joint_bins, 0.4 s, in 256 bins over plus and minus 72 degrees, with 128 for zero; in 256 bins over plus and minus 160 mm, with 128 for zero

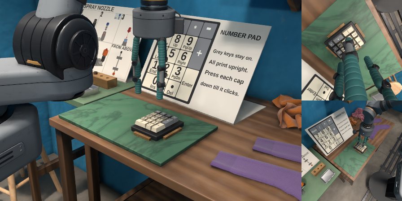R joints 48 -44 17 118 -13 53 80, 474 -139 911, 1 1 -100, -99 16 -1, 60. Torso joints 702. Camera -237 -482 1197, 83 41 -37, 44 -90 1

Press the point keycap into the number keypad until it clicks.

127 131 127 121 126 138 123 199 128
